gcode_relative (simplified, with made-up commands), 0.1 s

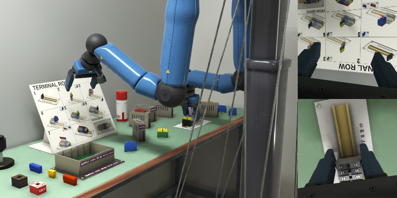R 358 -343 37, 0 -34 -94, -100 -1 0, 46. L 532 216 248, 63 -23 -74, 34 94 0, 94. Base. Camera -564 1248 490, 59 -79 -20, -80 -60 0

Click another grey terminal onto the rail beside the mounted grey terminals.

T1 G91 G1 X-0.2 Y0.1 Z-2.3 A0.0 B0.0 C0.0 S36.4
